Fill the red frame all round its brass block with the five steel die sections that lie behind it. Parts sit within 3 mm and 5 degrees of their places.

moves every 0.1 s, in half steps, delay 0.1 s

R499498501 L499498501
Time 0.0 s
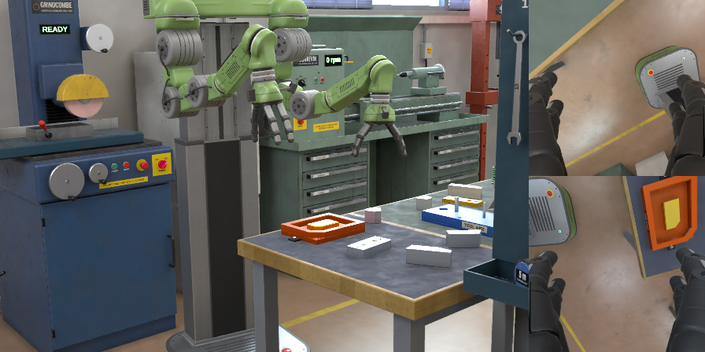C511 R503564699511599497542493409126t518426647i518574647m482574647r482426647e455536757 L585588772497600493400497496126t518574647i518426647m482426647r482574647e532554824

B503500500
B509498500
B519497500
B529495499
B538494499
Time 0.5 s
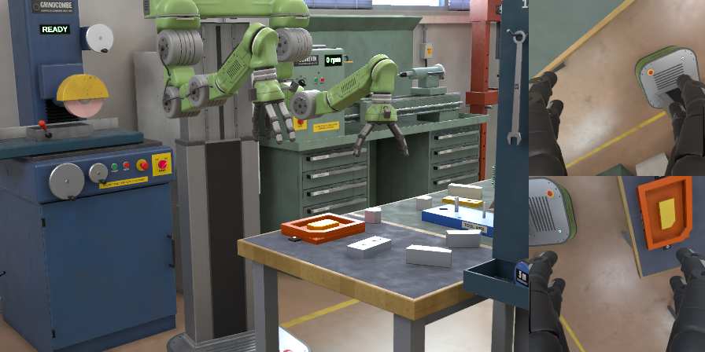C511 R504563695511599497542492409126t518426647i518574647m482574647r482426647e456536753 L586587768497600492400497496126t518574647i518426647m482426647r482574647e534554820

B544492499
B549491500
B553491499
B555491499
B554490499
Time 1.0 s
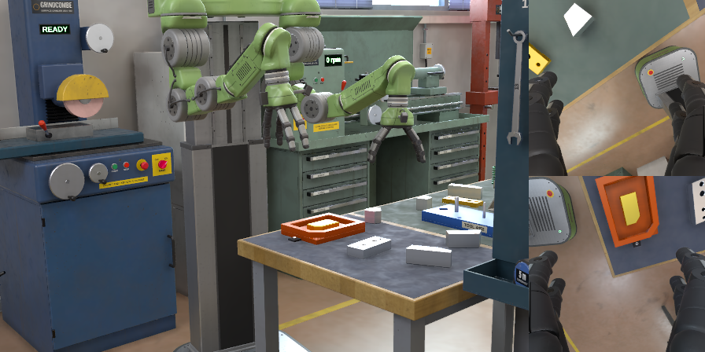C511 R512564669511599497541493409126t518426647i518574647m482574647r482426647e463536730 L594588742497600493400497496126t518574647i518426647m482426647r482574647e541554797

B552490499
B549492499
R496498504 B545493499
B538494500
B530495500
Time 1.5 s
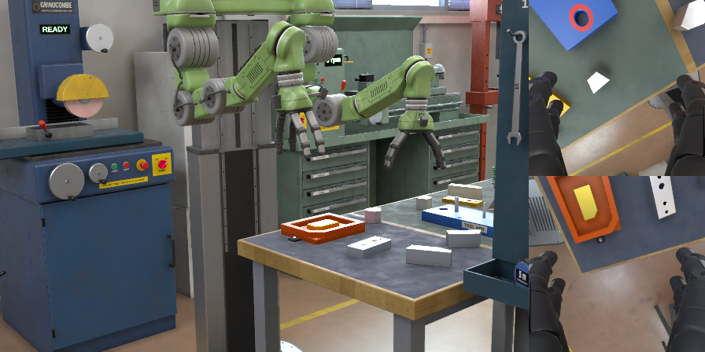C511 R519565644511599497541493409126t518426647i518574647m482574647r482426647e471536704 L602588716497600493400497497126t518574647i518426647m482426647r482574647e549554770

B521496500
B511498499
hold
hold
hold
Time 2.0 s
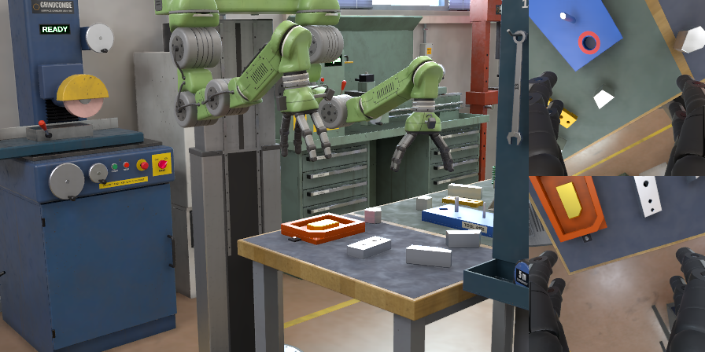C511 R521564637511599497541493409126t518426647i518574647m482574647r482426647e474536695 L604588709497600493400497497126t518574647i518426647m482426647r482574647e552554761

hold
hold
hold
hold
hold
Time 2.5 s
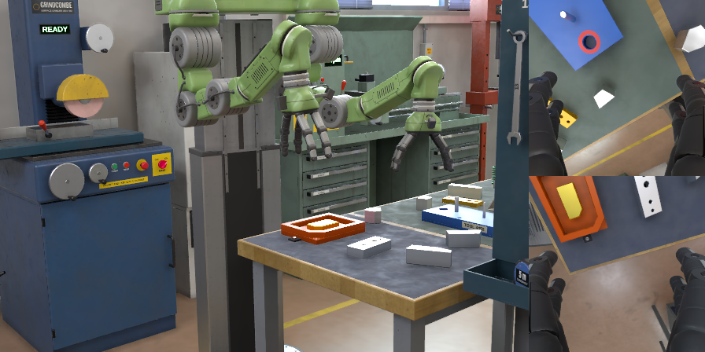C511 R522564636511599497541493409126t518426647i518574647m482574647r482426647e474536695 L604588709497600493400497497126t518574647i518426647m482426647r482574647e552554761

hold
hold
R494498494 L496498498500502500500t500497500i500503500m500503500r500497500
R489500486500502500500 L493500493503506500500t500492500i500509500m500509500r500491500
R475500477500508500500 L489500486506514500500t500488500i500512500m500512500r500488500
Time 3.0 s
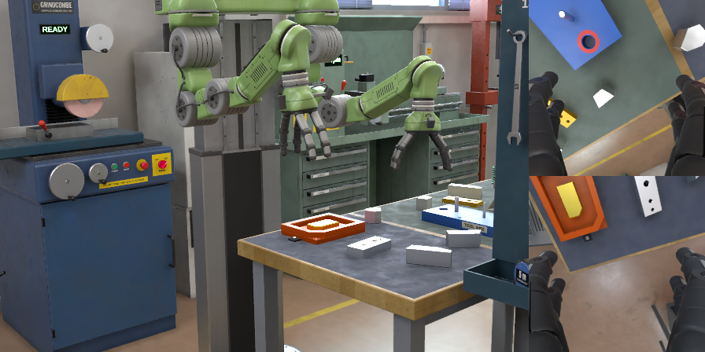C511 R521564636511599497541493409126t518426647i518574647m482574647r482426647e474536695 L604588709497600493400497498126t518572647i518428647m482428647r482572647e552554761

R458500468500514500500 L486500480507520499500t500490500i500511500m500511500r500489500
R441498462500518500500 L482498473509526497500t500492500i500511500m500511500r500489500
R429498457500520500500 L482496467510532496500t500494500i500511500m500511500r500489500
R420498457500522500500 L485498464513536496500t500495500i500511500m500511500r500489500
R422498462500522500500 L488498462513536496500t500494500i500511500m500511500r500489500
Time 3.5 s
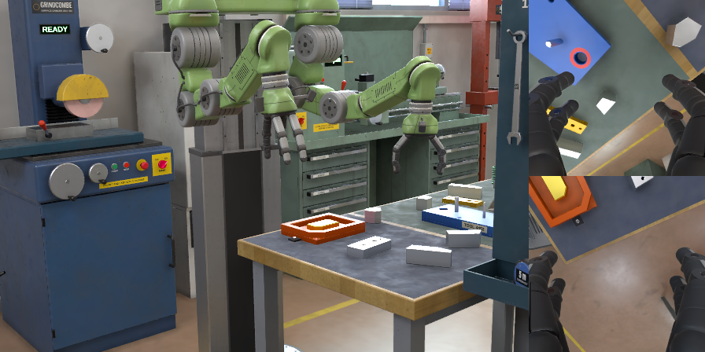C511 R507564626510599496527493404126t518426647i518574647m482574647r482426647e470536691 L600588702498600502402498521094t518557647i518447647m482447647r482553647e553550757

R431498469499520501500 L491496459511536495500t500493500i500511500m500511500r500489500
R442500478499516501500 L494496459510536493500t500492500i500511500m500511500r500489500
R459500486500510500500 L498496458510536493500t500491500i500512500m500512500r500488500
R475498494500506500500 L501494455510536490500t500491500i500512500m500512500r500488500
R490498498 L507492452510536490500t500491500i500505500m500505500r500495500
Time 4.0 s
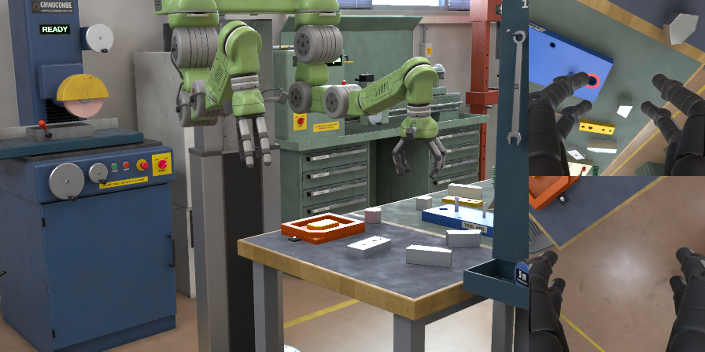C511 R492564619510599495513493401126t518426647i518574647m482574647r482426647e464536688 L599587691506599513414499552066t518545647i518463647m482463647r482537647e555545747

L510492449510536490500t500491500i500505500m500505500r500495500
L512492447510534487500t500489500
L513490444509536486500t500492499i500515497m500515497r500485497
L514488439509536486500t500498500i500502500m500502500r500498500
L516488435507536485500t500495499i500504499m500504499r500496499
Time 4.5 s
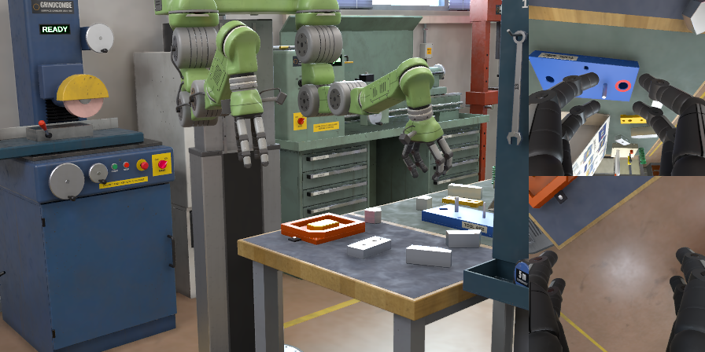C511 R492564619510599494513493401126t518426647i518574647m482574647r482426647e464536688 L603585676522596519436500577040t518531647i518475646m482475646r482525646e557542734

L517490431506536486500t500499500i500494501m500494501r500506501e501488449
L517494428506536486500t500499500e501486449
L517500425505536485500
L517506425503536483500
L519516424503536483500
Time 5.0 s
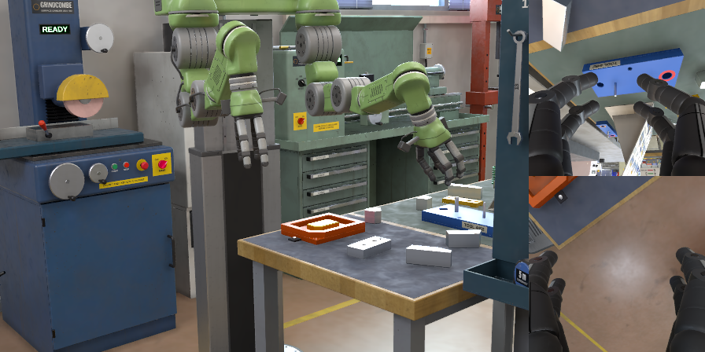C511 R492564619510599494513493401126t518426647i518574647m482574647r482426647e464536688 L608584657540590516464500593043t518529647i518471647m482471647r482529647e558539720

L519526427502536484500
L520538434502536484500
L521542444499536484500
L516540457499530487500
L513534471497524491500
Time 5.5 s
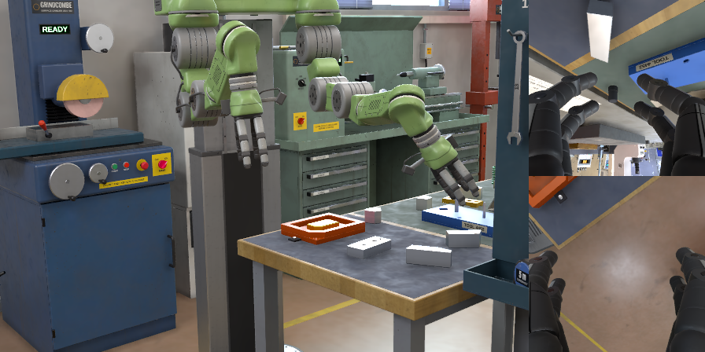C511 R492564619510599494513493401126t518426647i518574647m482574647r482426647e464536688 L614593638555583504495499600043t518529647i518470647m482470647r482530647e557541711

L509526486497514494500
L504518499
hold
hold
hold
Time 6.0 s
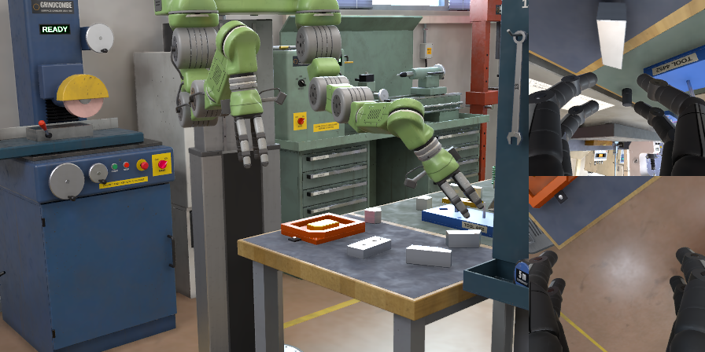C511 R492564619510599494513493401126t518426647i518574647m482574647r482426647e464536688 L615597635558581498503500600043t518529647i518470647m482470647r482530647e557544710

hold
hold
R498496504 L500498506
hold
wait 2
L501502501
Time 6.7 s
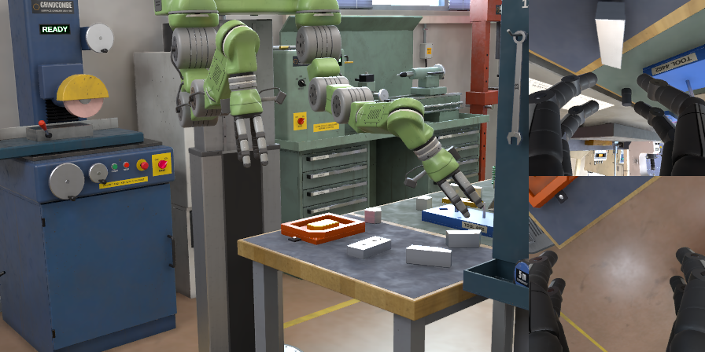C511 R492564619510599494513493401126t518426647i518574647m482574647r482426647e464536689 L615597635558581498503500600043t518529647i518470647m482470647r482530647e557545711

L501508499
L502518496
L500528494
L502534496
L501538499
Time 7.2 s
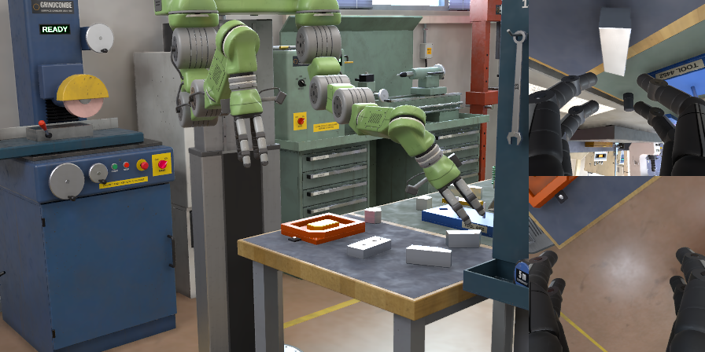C511 R492564619510599494513493401126t518426647i518574647m482574647r482426647e464536689 L616602633558581499503500600043t518529647i518470647m482470647r482530647e557545709

L501536501
L500534503t500497500i500503500m500503500r500497500
L500524503t500492500i500508500m500508500r500492500
L500514503t500488500i500512500m500512500r500488500
L499504501t500488500i500512500m500512500r500488500
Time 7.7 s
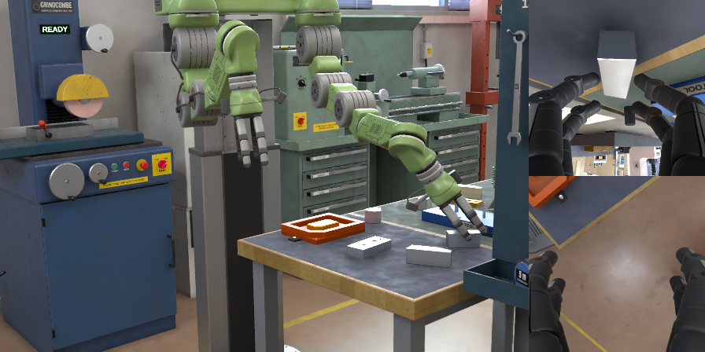C511 R492564619510599494513493401126t518426647i518574647m482574647r482426647e464536689 L616611633558581498503500600033t518524647i518475647m482475647r482525647e558547708

L498500504500502500500t500492500i500505500m500512500r500488500
Lt500487494i500518492m500516493r500484493
L500500503t500475487i500537480m500530482r500470482
Lt500467480i500549467m500536472r500464472
Li500547469m500529479r500471479
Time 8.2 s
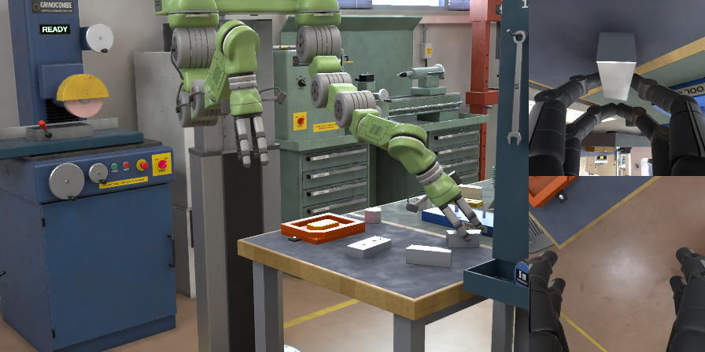C511 R492564619510599494513493401126t518426647i518574647m482574647r482426647e464536688 L616612633558581498504500600024t518519646i518479646m482495641r482505641e558547708

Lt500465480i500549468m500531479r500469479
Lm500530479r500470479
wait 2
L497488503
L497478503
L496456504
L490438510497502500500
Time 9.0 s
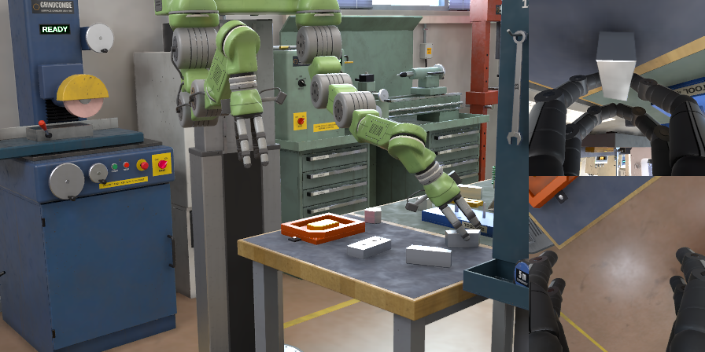C511 R492564619510599494513493401126t518426647i518574647m482574647r482426647e464536689 L616611633558581498504499600023t519518646i518479646m482495641r482505641e558547708

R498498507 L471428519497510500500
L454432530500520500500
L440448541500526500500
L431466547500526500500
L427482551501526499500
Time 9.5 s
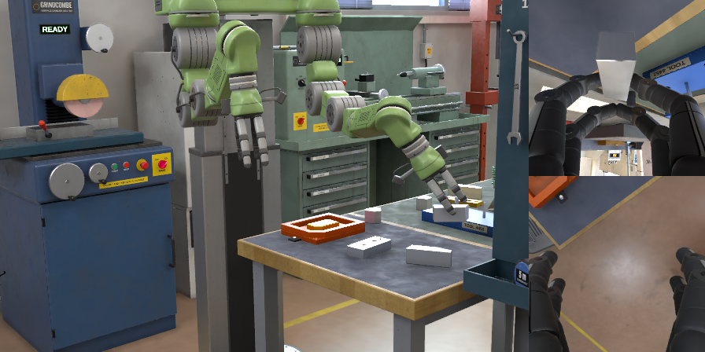C511 R492564619510599494513493401126t518426647i518574647m482574647r482426647e464536689 L607596638557581490517501599023t519518646i518479646m482495641r482505641e552552720

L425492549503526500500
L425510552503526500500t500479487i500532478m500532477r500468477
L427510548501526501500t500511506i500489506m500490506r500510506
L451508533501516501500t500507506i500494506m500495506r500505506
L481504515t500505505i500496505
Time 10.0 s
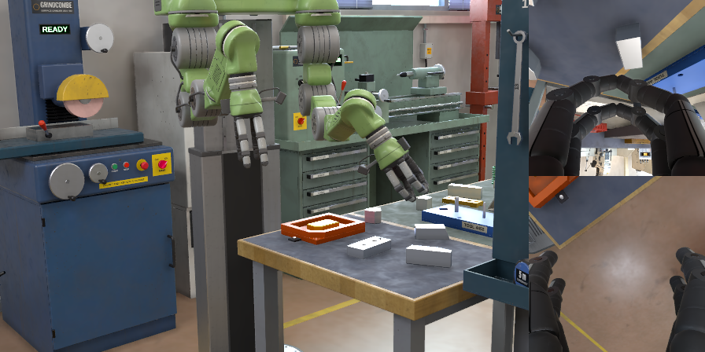C511 R492564619510599495513493401126t518426647i518574647m482574647r482426647e464536688 L588594650554581476540501592000t518506642i518495642m482495642r482505642e543561740

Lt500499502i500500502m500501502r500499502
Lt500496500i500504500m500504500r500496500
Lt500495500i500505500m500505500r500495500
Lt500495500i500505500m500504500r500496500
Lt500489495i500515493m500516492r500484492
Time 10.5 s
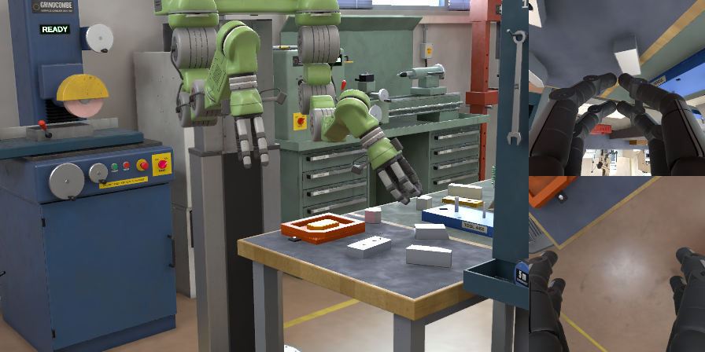C511 R492564619510599494513493401126t518426647i518574647m482574647r482426647e464536688 L585595652553581475542500591000t518508647i518493647m482493647r482507647e543562742

L501498501500502500500t500498497i500506495m500508495r500492495
L503498500500504500500t500521501i500482501m500482501r500518501
L506500497500508500500t500538501i500459501m500459501r500541501
L509500495500512500500t500540501i500456502m500456501r500544501
L511498492500518503500t500526499i500469499
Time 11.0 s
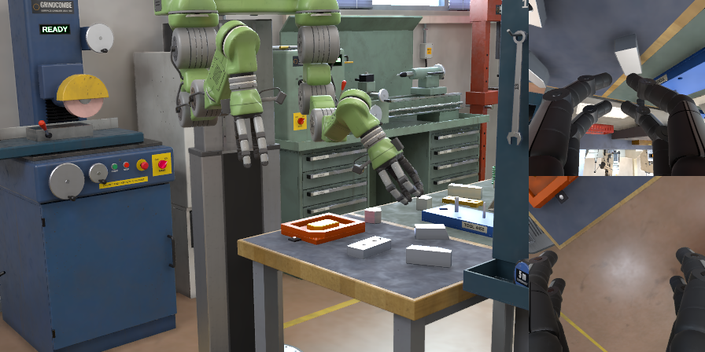C511 R492564619510599494513493401126t518426647i518574647m482574647r482426647e464536688 L586594651552581474545500589031t518526648i518479648m482479648r482521648e543562742

L516498490500522503500m500486498r500514498
L517498489501526501500i500495499
L516498490501526501500
L513498490501526501500
L514498492501526501500
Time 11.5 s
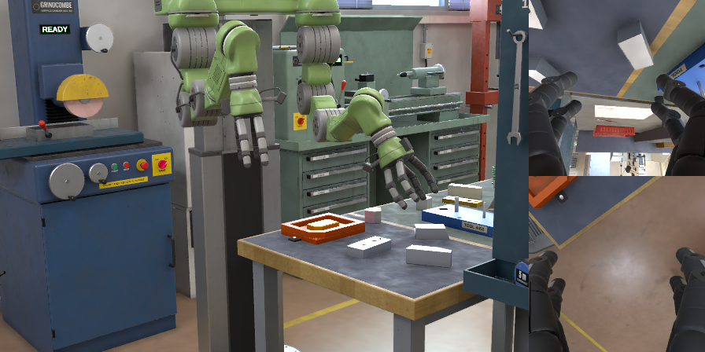C511 R492564619510599494513493401126t518426647i518574647m482574647r482426647e464536688 L590594648544583465562500578087t518551647i518448647m482449647r482551647e545562743

L513498493501526501500
L511498495500526503500
L511498497501526501500
L511498497501526501500
L510498499501526501500
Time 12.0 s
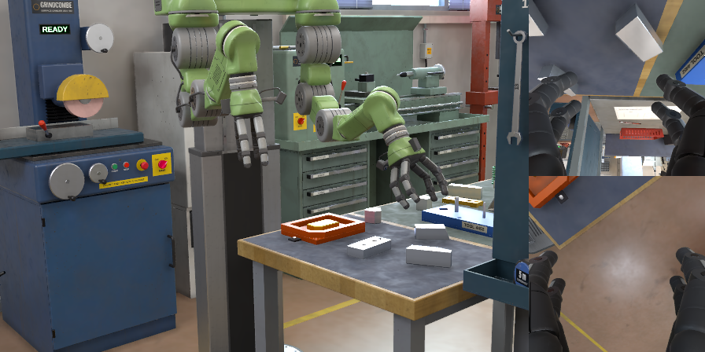C511 R492564619510599494513493401126t518426647i518574647m482574647r482426647e464536688 L593595645533584457579500561087t518551647i518448647m482448647r482552647e548562743

L510498499501526501500
L510498502501526501500
L510498504501526501500
L508500506503528500500
L508502506503528500500
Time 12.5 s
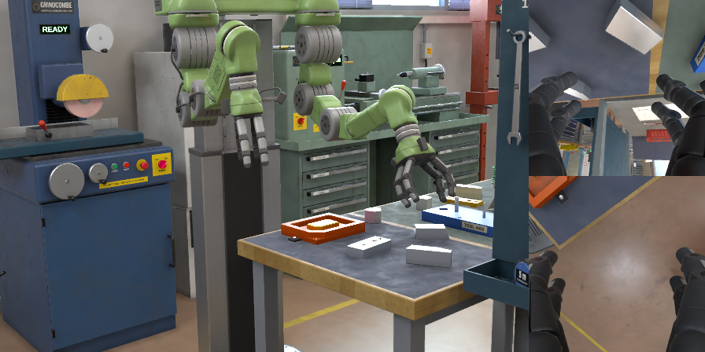C511 R492564619510599494513493401126t518426647i518574647m482574647r482426647e464536688 L595594645521585452591500541087t518551647i518448647m482448647r482552647e552561743

L510502507501526501500
L508504509501524501500
L508506511503526500500
L508506511503526500500
L508508511503526500500
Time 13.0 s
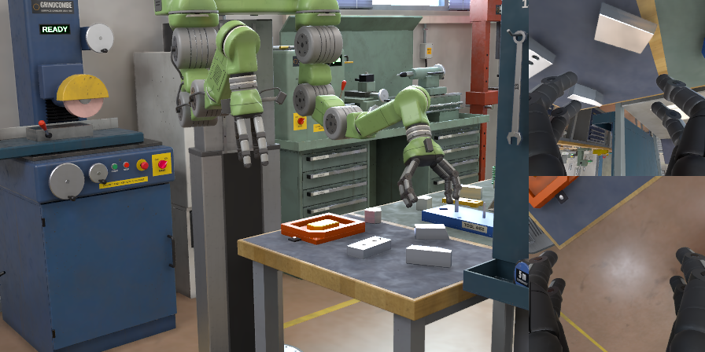C511 R492564619510599494513493401126t518426647i518574647m482574647r482426647e464536689 L597596646509586450599500517087t518551647i518448647m482448647r482552647e555560743

L507514513503526500500e514504497
L505518514503526500500
L501522516503524500500
L498524513500522500500
L496524510500516500500
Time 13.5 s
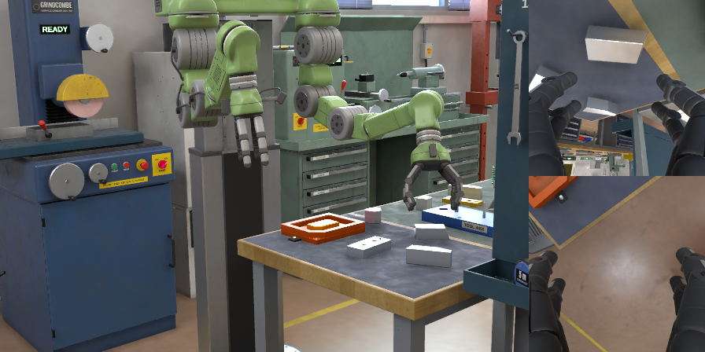C511 R492564619510599494513493401126t518426647i518574647m482574647r482426647e464536689 L598600649497587452600500493087t518551647i518448647m482448647r482552647e559561743

L497518506501510499500
L498512504
L498508504
L500506503
L499508501
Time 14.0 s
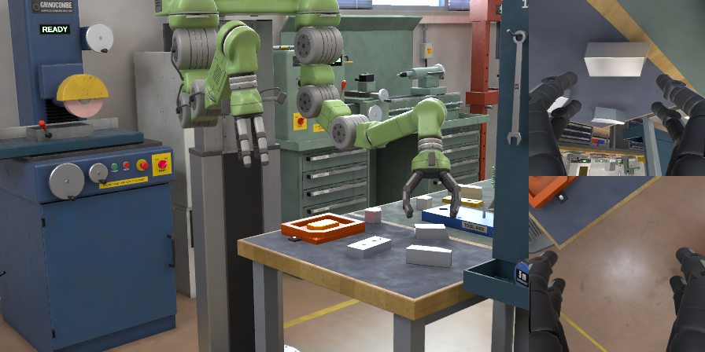C511 R492564619510599494513493401126t518426647i518574647m482574647r482426647e464536689 L598605651493588453599499484087t518551647i518448647m482448647r482552647e560567743

L499514501
L500520500
L500524500
L500522503
L500518503t500496500i500501500m500501500r500499500
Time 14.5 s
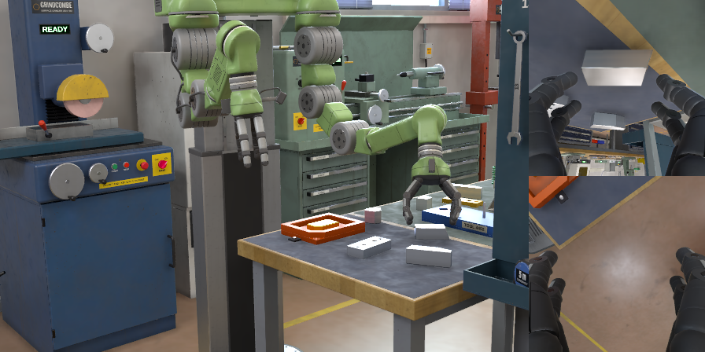C511 R492564619510599494513493401126t518426647i518574647m482574647r482426647e464536689 L598610650493588453599499485087t518551647i518448647m482448647r482552647e560572742

L500514503t500492500i500504500m500505500r500495500
L499508501t500494500i500505500
Lt500498500i500505500m500505500r500495500
Li500505500m500505500r500495500
Li500505500m500505500r500495500
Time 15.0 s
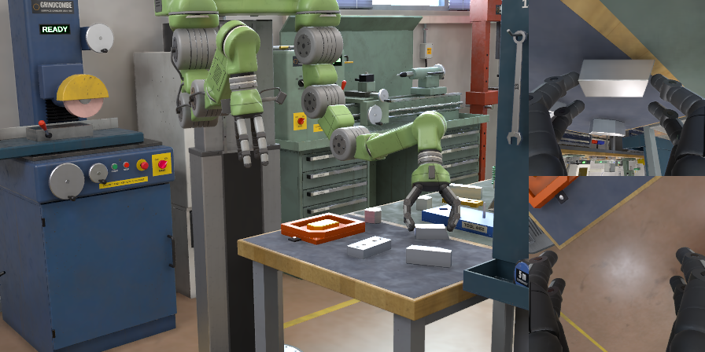C511 R492564619510599494513493401126t518426647i518574647m482574647r482426647e464536689 L598613650493588452599499485076t518545647i518453647m482453646r482547646e560575742

Lt500499500i500500499m500505500r500495500
Lt500497500i500499500m500505500r500495500
Lt500496500m500505500r500495500
Lt500496499m500505500r500495500
Lt500495500m500505500r500495500
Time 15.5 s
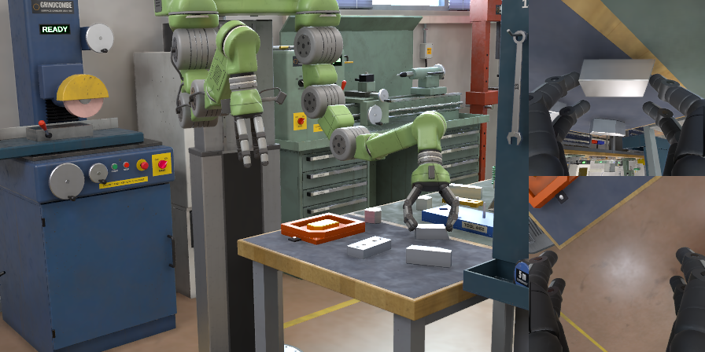C511 R492564619510599494513493401126t518426647i518574647m482574647r482426647e464536689 L598613650493588453599499485074t518543647i518453647m482460646r482540646e560575742

Lt500501500m500505500r500495500
Lt500501500m500505500r500495500
Lm500505500r500495500
Lm500505500r500495500
Lm500505500r500495500
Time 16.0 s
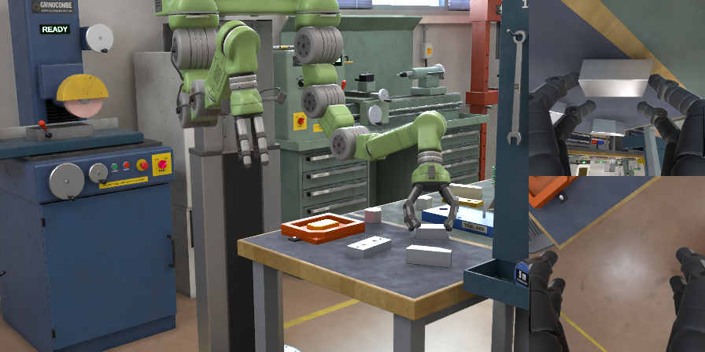C511 R492564619510599494513493401126t518426647i518574647m482574647r482426647e464536689 L598613650493588453599499485073t518542647i518453647m482467647r482533647e560575742

Lm500505500r500495500
Lm500505500r500495500
Lm500505500r500495500
Lm500505500r500495500
Lm500505500r500495500
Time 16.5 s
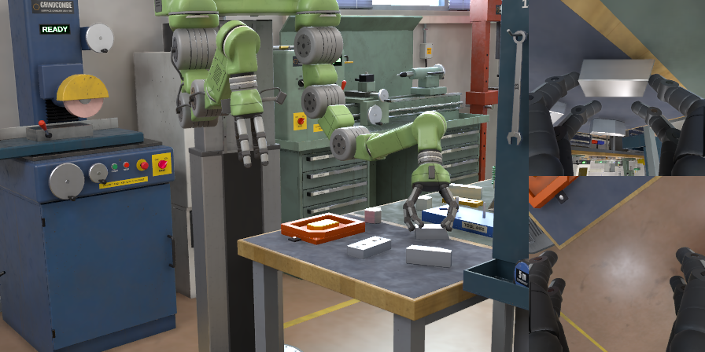C511 R492564619510599494513493401126t518426647i518574647m482574647r482426647e464536689 L598613650493588453599499485073t518542647i518453647m482474647r482526647e560575742

Lm500505500r500495500
Lm500505500r500495500
Lm500505500r500495500
Lm500505500r500495500
Lm500505500r500495500
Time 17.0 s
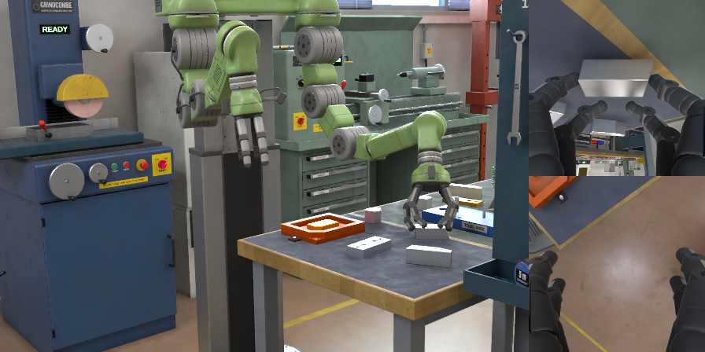C511 R492564619510599494513493401126t518426647i518574647m482574647r482426647e464536689 L598613650493588453599499485073t518542647i518453647m482482647r482518647e560575742

L499500501m500505500r500495500
Lm500505500r500495500e506516492
Lm500505500r500495500
L499498501m500505500r500495500
Lm500505500r500495500
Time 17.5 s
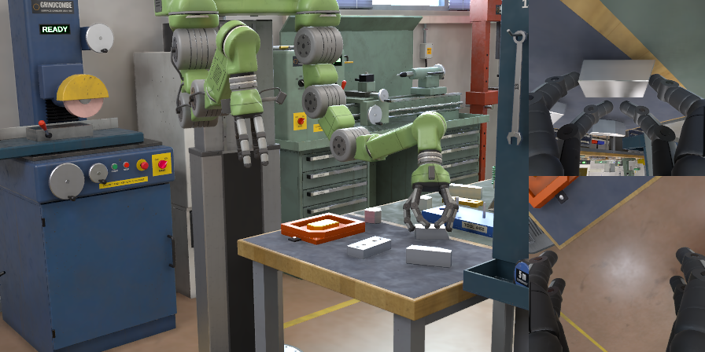C511 R492564619510599494513493401126t518426647i518574647m482574647r482426647e464536689 L598613650493588453599499485073t518542647i518453647m482490647r482510647e560576742

Lm500505500r500495500
Lt500489499i500516499m500513494r500487494
Lt500474495i500537493m500529481r500471481
Lt500462488i500553482m500541465r500459465
Lt500462487i500553480m500541465r500459465
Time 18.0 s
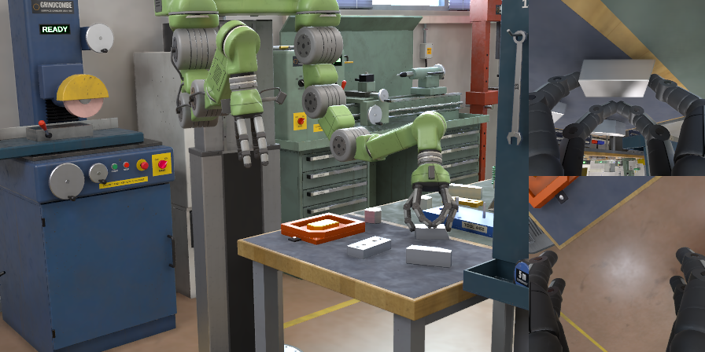C511 R492564619510599494513493401126t518426647i518574647m482574647r482426647e464536689 L598613650493588452599499485067t518539646i518457647m482495645r482505645e560576742

Lt500461487i500554479m500542465r500458465
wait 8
L499496501
L499496501500500500500
L499494501
L499492501
L499490501504504499500
L497488500510508499500
L499486499516512496500e515484466
L499488499518516496500e516478462
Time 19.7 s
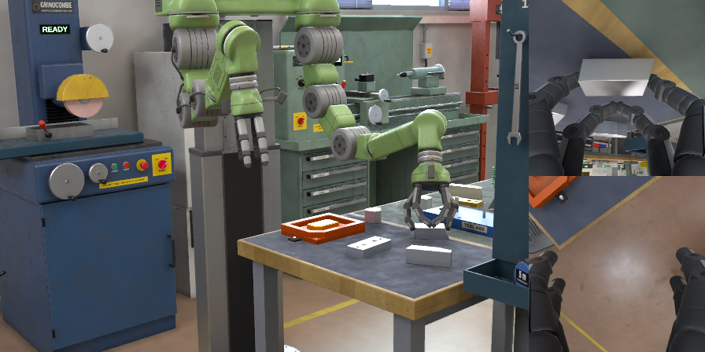C511 R492564619510599494513493401126t518426647i518574647m482574647r482426647e464536689 L598613650493589456598499482066t518539646i518457647m482496645r482504645e560575740

L496488498521518493500e516470457
L494488497526522492500e514464451
L493488498529524489500
L493488498531526487500
L493486501533528485500
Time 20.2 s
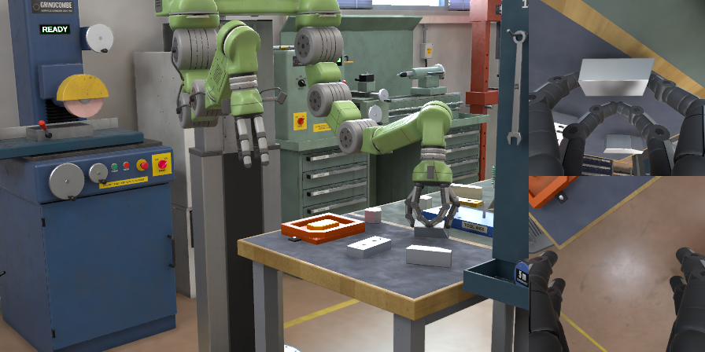C511 R492564619509599494513493401126t518426647i518574647m482574647r482426647e464536689 L597612650493597477593499464066t518538646i518457647m482496645r482504645e564568730

L493486501534528484500
L491490503533530479500
L490494504533530477500
L489496508532530475500
L489496508529530475500
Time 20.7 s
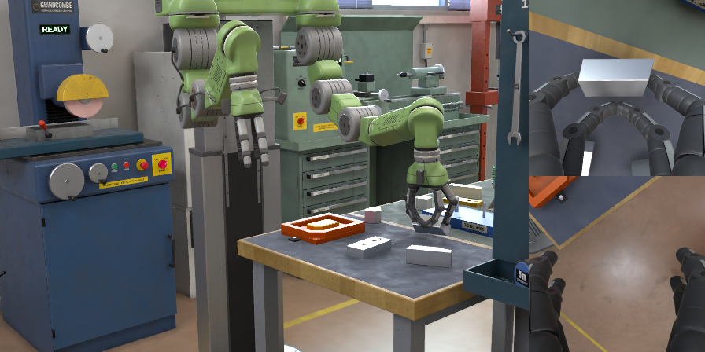C511 R492564619509599494513493401126t518426647i518574647m482574647r482426647e464536689 L596611651507599508580499440066t518538646i518457647m482496645r482504645e562558717

L490500510527528474500
L491500511525526474500
L491502514522524476500
L493502513519522476500
L494502511515520478500
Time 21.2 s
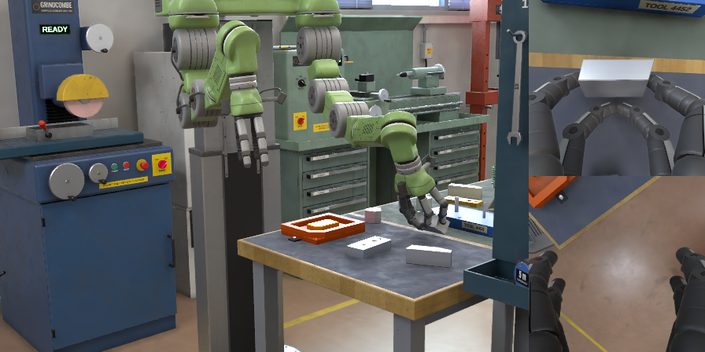C511 R492564619510599494513493401126t518426647i518574647m482574647r482426647e464536689 L594612653533591525563499422066t518538646i518457647m482496645r482504645e554555713

L494504508513518482500
L496502507510514485500
L496502507507510487500
L497502506
L498502504
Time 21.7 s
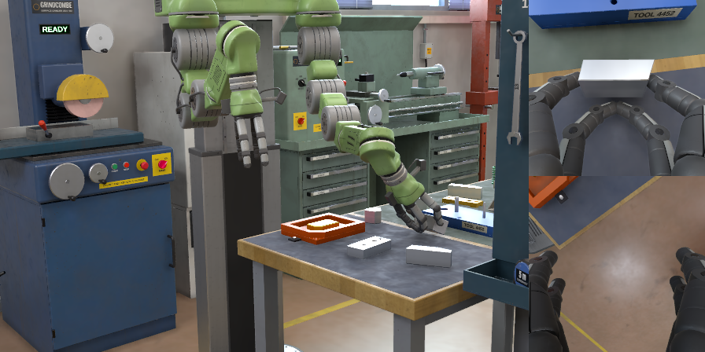C511 R492564619510599494513493401126t518426647i518574647m482574647r482426647e464536689 L594614655550581529550499413066t518538646i518457647m482496645r482504645e549557714

hold
L500498503
hold
hold
L497494503
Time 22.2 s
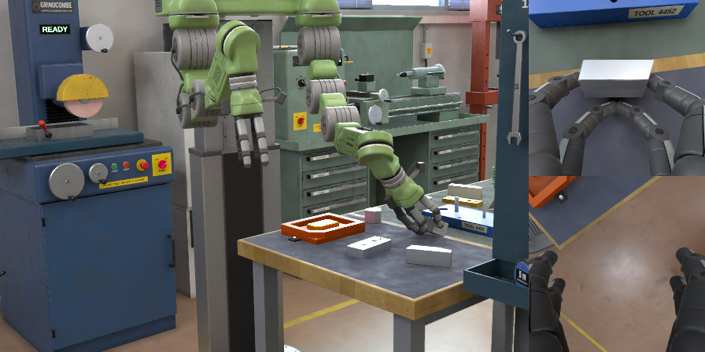C511 R492564619510599494513493401126t518426647i518574647m482574647r482426647e464536689 L594615655551581529550499413066t518538646i518457647m482496645r482504645e549558714

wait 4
L498492504
hold
L500494503500502497500
hold
L497494503501500499500
L497496503i499555479
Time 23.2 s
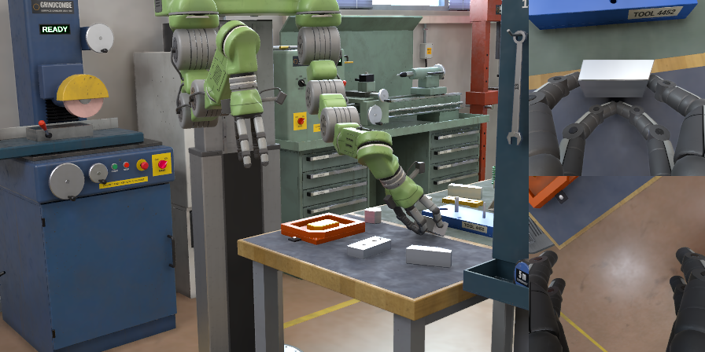C511 R492564619510599494513493401126t518426647i518574647m482574647r482426647e464536689 L594615655552581528549499413066t518538646i518457647m482496645r482504645e548558714

L499500501i499555479
L500502503i499555479
L500502503i499555479
Li499554479
Li499554479
